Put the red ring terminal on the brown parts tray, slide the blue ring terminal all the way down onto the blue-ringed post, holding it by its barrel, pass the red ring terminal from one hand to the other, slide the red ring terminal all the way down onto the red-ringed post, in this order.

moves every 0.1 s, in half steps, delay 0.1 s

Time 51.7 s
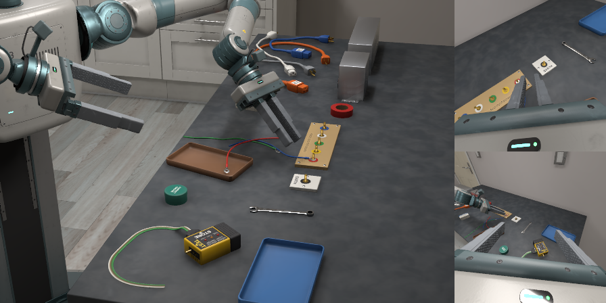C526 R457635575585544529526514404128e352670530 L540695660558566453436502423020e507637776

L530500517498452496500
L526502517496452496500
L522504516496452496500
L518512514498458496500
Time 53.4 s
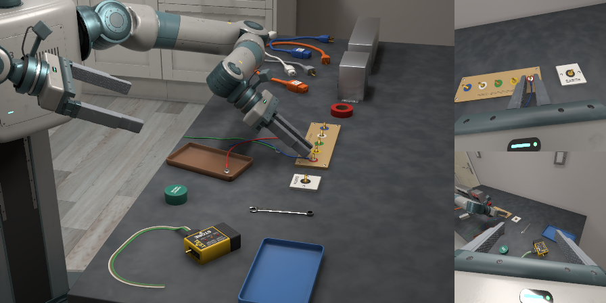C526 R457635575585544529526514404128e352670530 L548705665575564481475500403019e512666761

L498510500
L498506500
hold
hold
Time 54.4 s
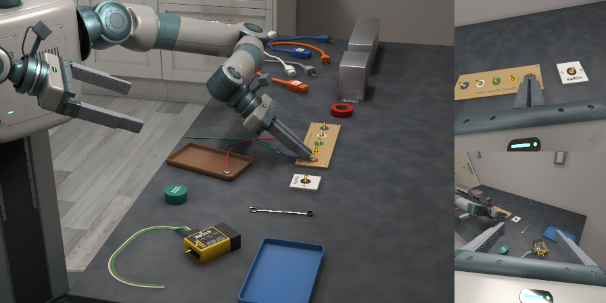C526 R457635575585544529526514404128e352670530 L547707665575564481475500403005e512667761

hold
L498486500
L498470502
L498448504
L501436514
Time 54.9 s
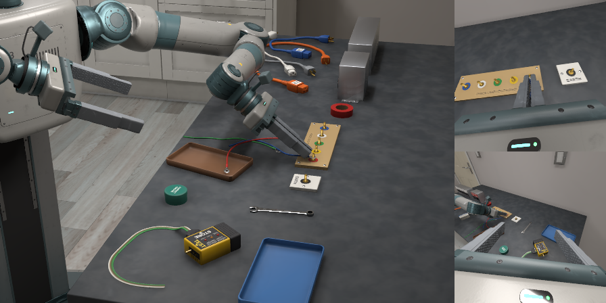C526 R457635575585544529526514404128e352670530 L548704665575564481475500403005e512665761

L511446545500498500500
L520466576500496502500
L527484604
L528492618502496504500
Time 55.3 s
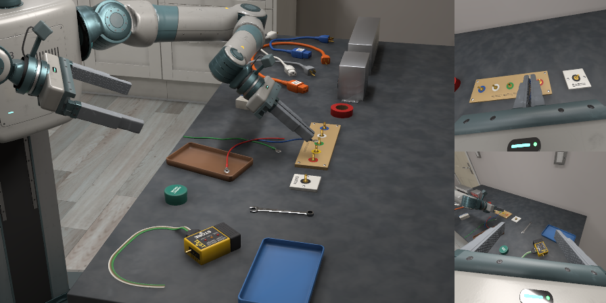C526 R457635575585544530526514404128e352670530 L551697676575564482477500403005e510647772

L529494626502494504500e442286564
L531494627501494506500e431302549
L531496627501494506500e427334536
L531498622500494504500
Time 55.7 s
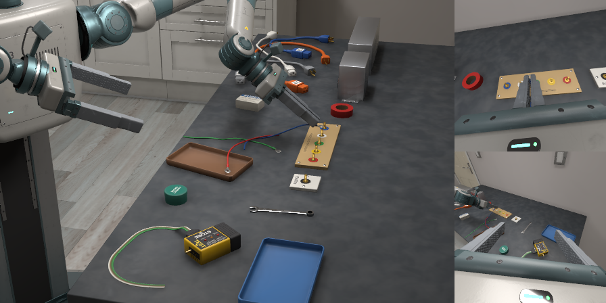C526 R457635575585544529526514404128e352670530 L556697696574566485480500402005e499613782

L522510598
L515520567500496502500
L506526538
L502522518
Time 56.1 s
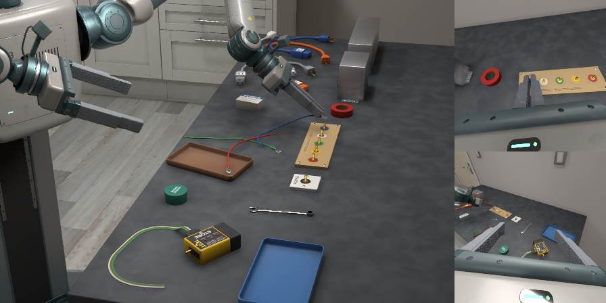C526 R457635575585544529526514404128e352670530 L560700710573567486482500402005e493603784

L499514506
hold
hold
hold
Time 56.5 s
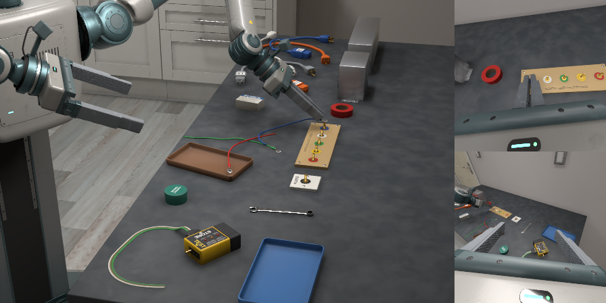C526 R457635575585544529526514404128e352670530 L560702710573567487482500402005e493604784

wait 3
L498496498
hold
hold
L498498498
hold
hold
L496500502
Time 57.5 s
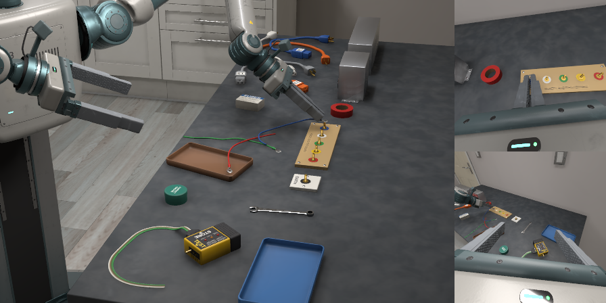C526 R457635575585544529526514404128e352670530 L560702710573567487482500402005e493604784

hold
L496502502
L496504500
L498506500
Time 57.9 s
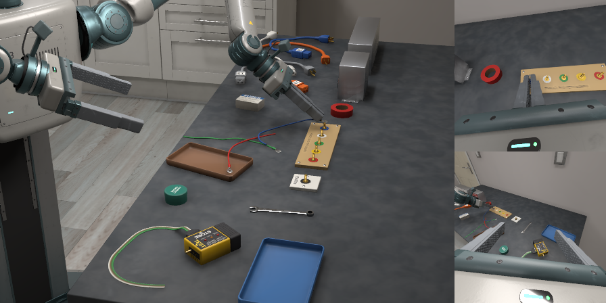C526 R457635575585544529526514404128e352670530 L560702710573567487482500402005e493605784

hold
L498502500
hold
hold
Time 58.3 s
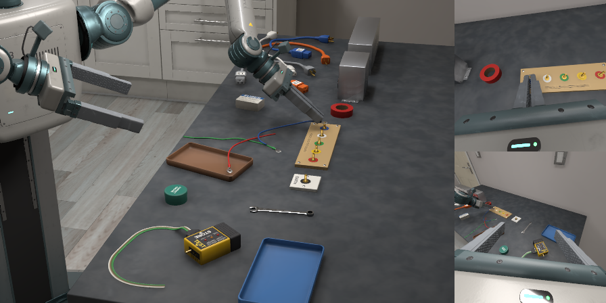C526 R457635575585544529526514404128e352670530 L560703710573567487482500402005e494605784

L496500500
L496502500
hold
L498502500
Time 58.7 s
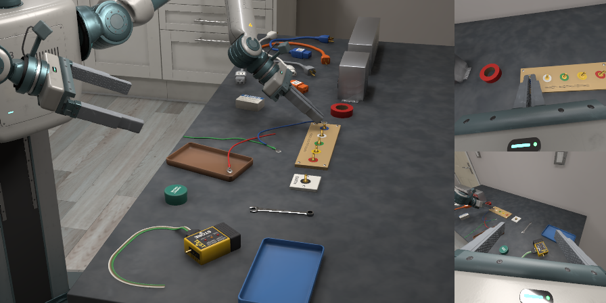C526 R457635575585544529526514404128e352670530 L559704710573567487482500402005e494606784

hold
hold
hold
L498502500502500504500
L498506500503500508500
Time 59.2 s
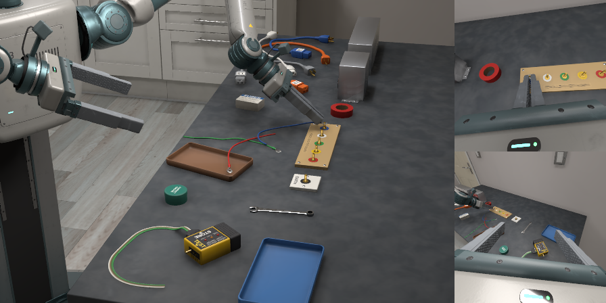C526 R457635575585544529526514404128e352670530 L560704710573567487482500402005e494606784

L498508500
L498508500
L498510500
L498510500
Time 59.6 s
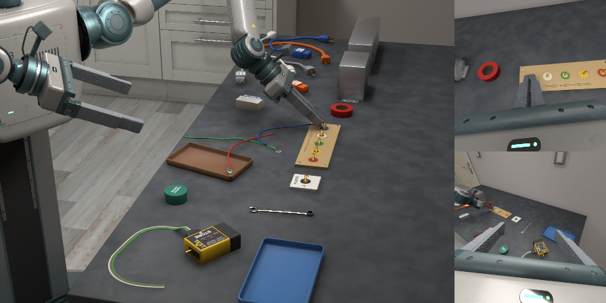C526 R457635575585544529526514404128e352670530 L560706710571570488482500402005e495606783

hold
L498502500
hold
hold
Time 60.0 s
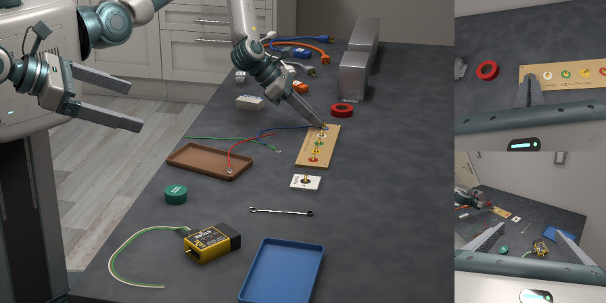C526 R457635575585544529526514404128e352670530 L560707710571570487482500402005e495607783

L496498500500500500525
hold
hold
hold
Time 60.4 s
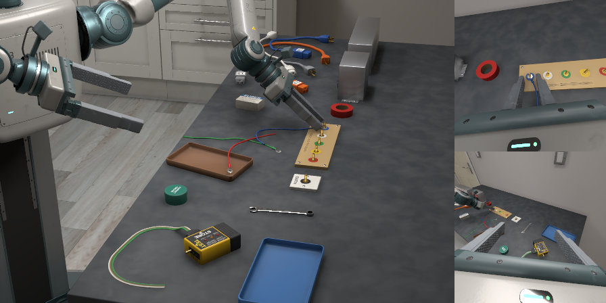C526 R457635575585544529526514404128e352670530 L560707710571570487482500402030e495607783

hold
L498498500
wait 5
L498498502
hold
hold
R499502506500502500496 L496482502
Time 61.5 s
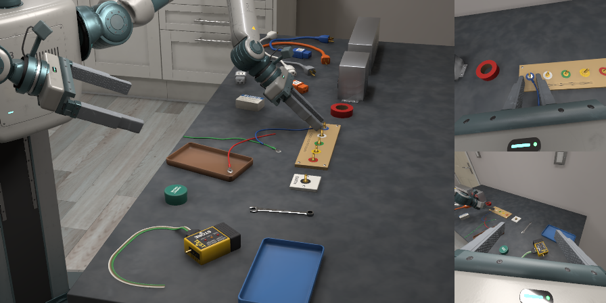C526 R457635575585544529526514404128e352670530 L560707710571570487482500402030e495607783

R501506512500502500489 L492464501
R504514520498504500500 L484436498500502500500
R506520523498506502489 L473422491502504502500
R511526531496508502500 L461434476507514507500
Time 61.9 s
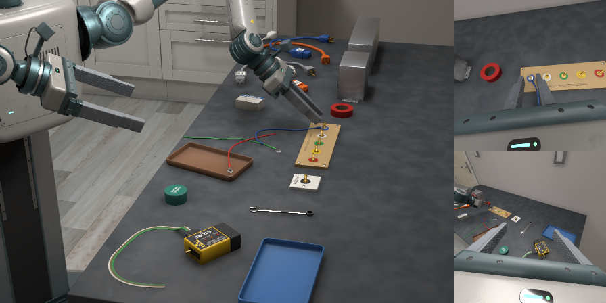C526 R458637577585545527523514404106e354671530 L558699710570570487481500402030e492600783

R514530539496510504486 L452458461513526511500e486446481
R519536546496510504500 L445482449518534516500e501456472
R521540550496512504487 L442494444518536516497e510460465
R521542552496512504500 L438500440518538518500e517458454
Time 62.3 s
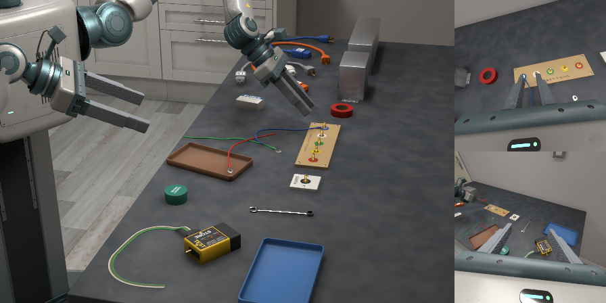C526 R461643584586547521517512402079e360673532 L549694703562576483466507406027e490591779

R519544552496514504486 L437500438518538518500e519456448
R519542552496514504500 L437500436520538518500
R519542552496514504487 L437500436518538518500
R519542552495514507500 L435502436518538518500
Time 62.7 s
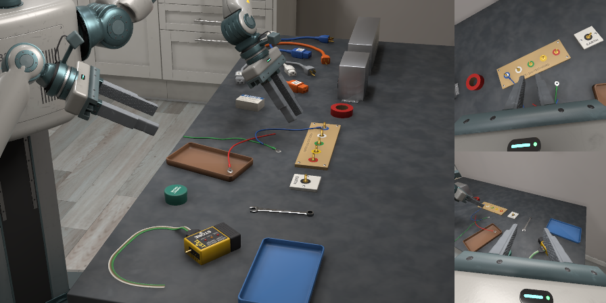C526 R465650593586550513509511401053e369675536 L539695692550584480445513417027e494583770

R521542552495514507486 L435502438518538518497
R522542554494512505500 L435502438518540518500
R521542552496512504487 L437500438518540518500
R519544552496514504500 L437500436518538518500e513444388
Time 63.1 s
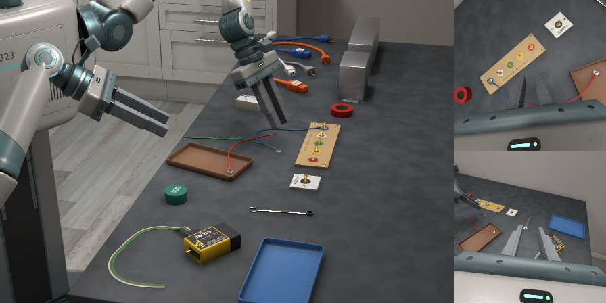C526 R469658602585553505501508400026e381677542 L529695682536591480427515433024e497572753

R519542552496514504495 L435500436518538518500e518466406
R520542554497514506500e560488532 L435502436518538518500e527492427
R520542556497512506500e554460519 L437502438518538518500e532510442
R520542554495514507500e553440509 L437502438518538518500e539526450
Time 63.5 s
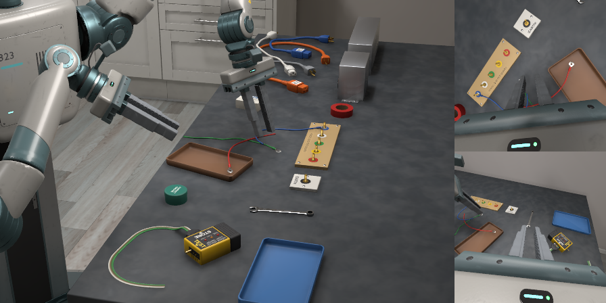C526 R473666611583556497493506400021e391676549 L519696671523596484413513453024e501569739

R519544552494512505500e554434513 L435502438518538518500e543536453
R519542550496512504500e556440520 L435500438518538518500e549546453
R519542548496512504500e557446528 L436502440518538518500e551552449
R519538546496512504500e558450532 L440502442518538518500e553556444
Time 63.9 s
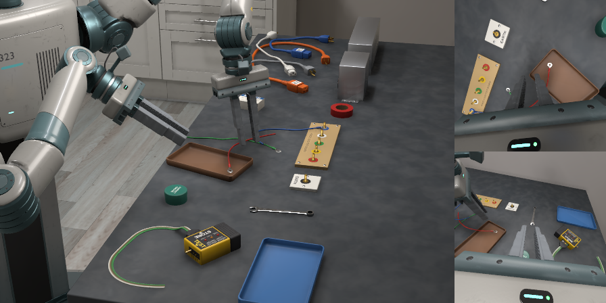C526 R477673620581558489485503401021e401666552 L509696660510599492404508474024e508575730

R517534545496510504500e554452533 L442508446516536518500e550556439
R514528537498510504500e543460530 L453522455512528515500e542550437
R509524529498508504500e535470527 L464536467507518509500e537552446
R506518521e526474519 L478544480505510506500e535554464
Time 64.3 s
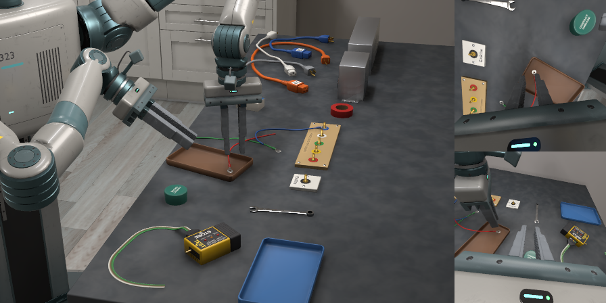C526 R480679626579559483479501402021e409658557 L501700652501600500400501492024e515583720

R504512518498502502500e517476512 L489542491e528548481
R501506510e509484505 L494528499
Re502490500
L496502500
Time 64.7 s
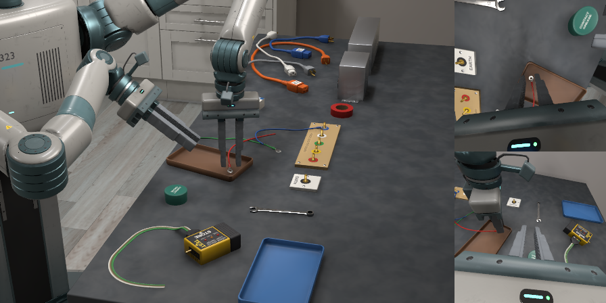C526 R481681628578560482478500403021e412655559 L500706651499600501400499494024e518588717

hold
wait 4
R496496500
hold
hold
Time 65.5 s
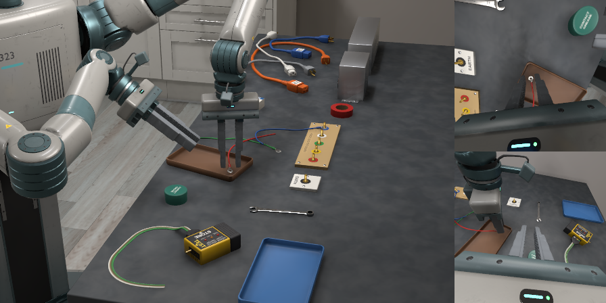C526 R481680628578560482478500403021e412655559 L500706651499600500400499494024e518589717

hold
L498498500498494498500
R496498500 L498500502498488498496
L496500504498480498500
L496500504498472498500
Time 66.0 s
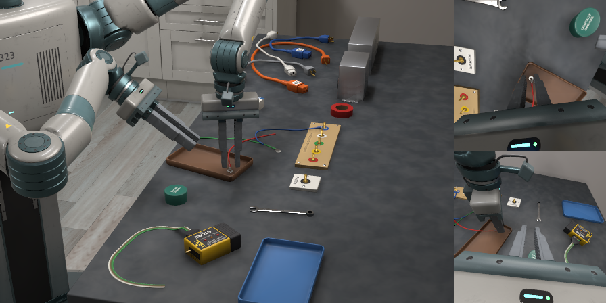C526 R481680628578560482478500403021e412655559 L500706652500600499401500488020e518588718

L496500504496466498500
L496502504496466498500
L497506506496472498500
L496510504498480498500
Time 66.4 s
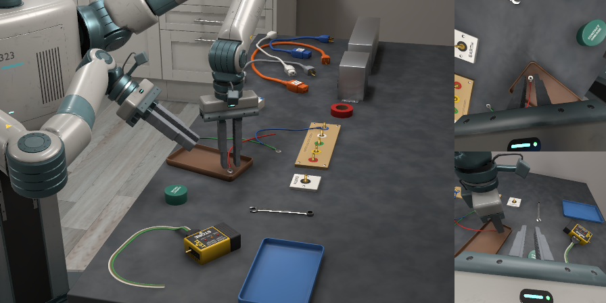C526 R481680628578560482478500403021e412655559 L500707652501600497405500470020e518588719

L498516502500488500500
L496520500500494500500
L496516496
L493510493
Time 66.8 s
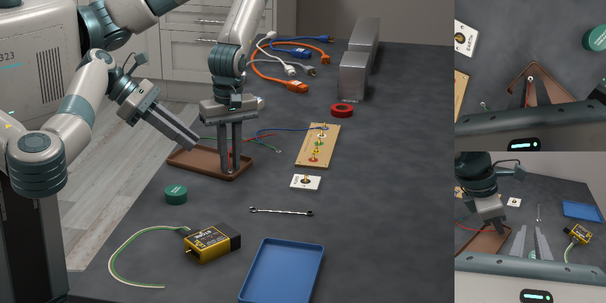C526 R481680628578560482478500403021e412655559 L500710652501600497407500464020e519590718

L491504489
L491500487
L493498489
hold
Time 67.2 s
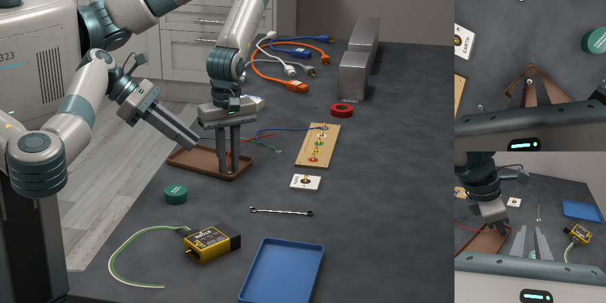C526 R481680628578560482478500403021e412655559 L499710650501600497407500465020e519590715

hold
hold
L498498502
L498500504
hold
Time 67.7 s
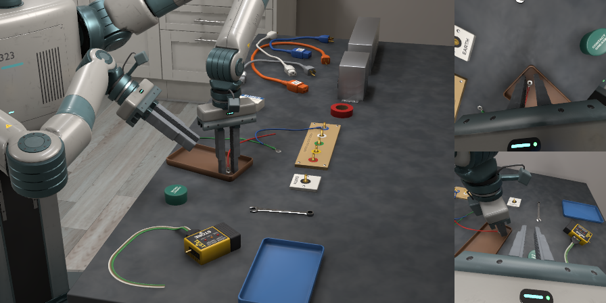C526 R481680628578560482478500403021e412655559 L499710650501600497407500465020e519590715

hold
hold
L498498502500500500480
hold
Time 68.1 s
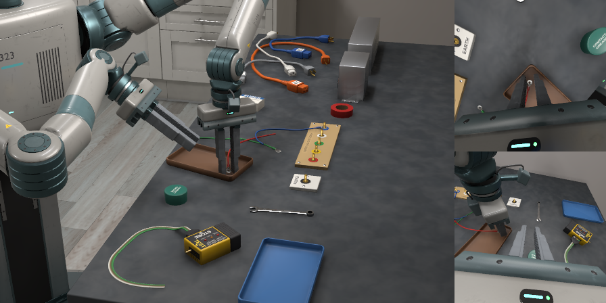C526 R481680628578560482478500403021e412655559 L499711651501600497407500465020e519590715

hold
L498498500
hold
hold
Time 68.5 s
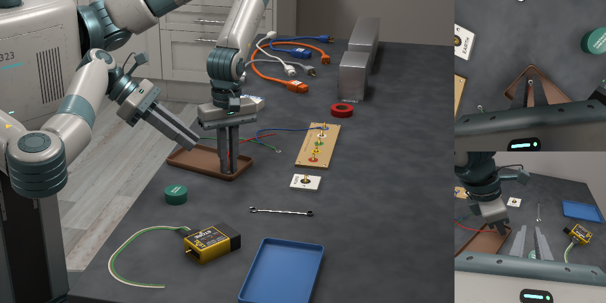C526 R481680628578560482478500403021e412655559 L499711651501600497407500465013e519590715

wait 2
R500498504e502492500 L498482500
R505500508e506482503 L498468500
R509500513500502498500e513474509 L502458498500494498500
R512500519e517470512 L508462497502486498500
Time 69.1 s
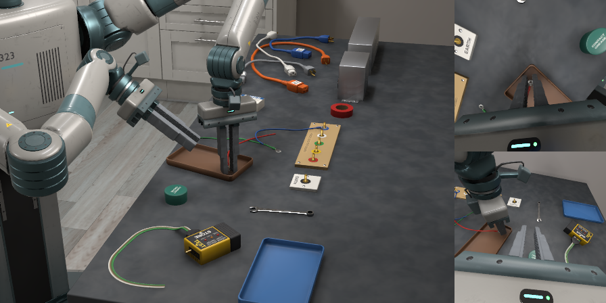C526 R481681629578560482478500403021e413652560 L499708651501600497407500464013e518588717

R516502522e520462514 L512468495502474496500
R519504524500500498500e522452520 L517476492503466494500
R523502530500500496500e527444525 L519480492503460494500
R526504534500500496497e527444527 L521482492503456492500
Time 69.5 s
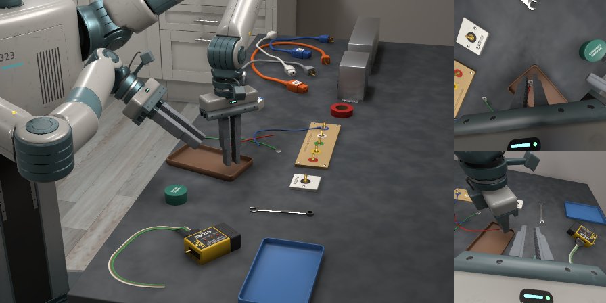C526 R485681633579559481477500403021e417645563 L502703650504600498413503451013e516584716

R532506539500500496497e530464535 L521484492501456492500e501500488
R534504541 L523482492501456492500e508512495
R535508543500500496500 L521486492501456494500e506516495
R537504542500500496500 L523484492503456494500e501502486
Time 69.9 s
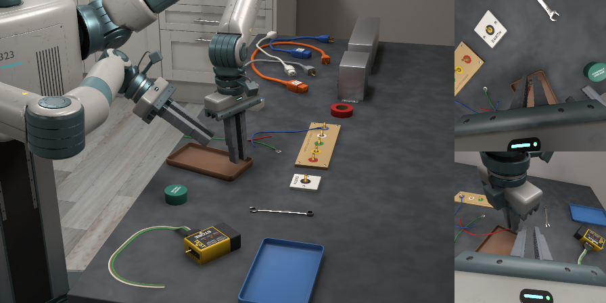C526 R490682639580557481477500403018e422640570 L506700648508600501429507430013e516584715

R534506541500500496500 L523482490503456492500e496492478
R532506537500500496500 L521482490503456492500e500500482
R531506529500500496500 L521482492503454492500e507510487
R531508523 L521484492503456492500e507510485
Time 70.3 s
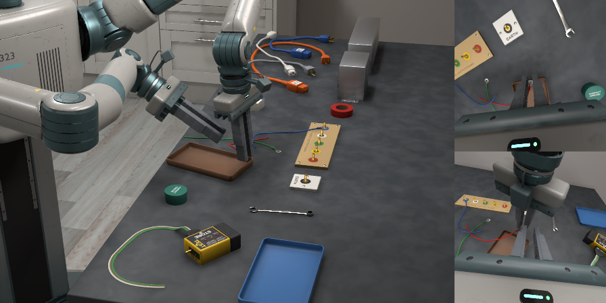C526 R497684646581556480476500403018e427642577 L510698647511599506449510414013e516584712

R532508515 L523484492501456492500e500500478
R531510507 L523484492501456492500e498494476
R530510499 L521484492501458494500e502504482
R528512497 L517486492501462494500e509516489
